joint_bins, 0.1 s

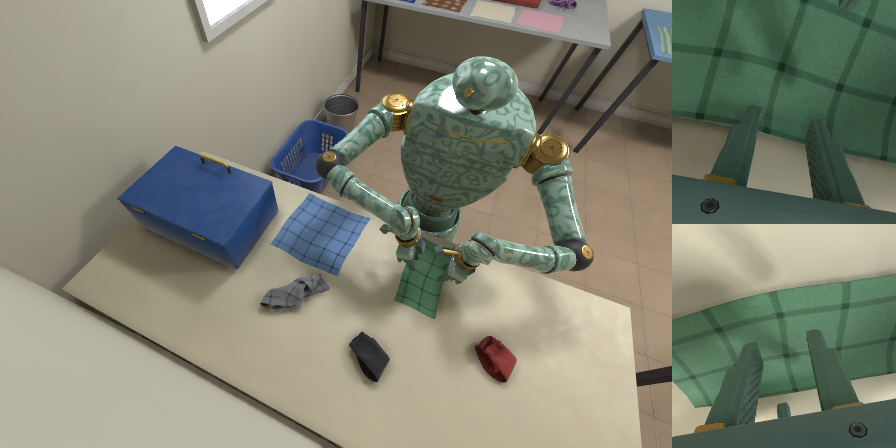R joints 97 26 -91 103 -116 79 -36, 494 0 47, 0 36 -93, -100 0 0, 34. L joints 80 34 -68 109 114 -112 16, 491 98 46, -1 -21 -98, -100 0 1, 34. Torso joints 202. Base. Camera 1031 -47 960, -51 -23 -83, -42 91 1

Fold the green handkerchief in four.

126 129 129 128 128 126 129 79 127 128 128 127 126 129 127 79 128 128 128 128
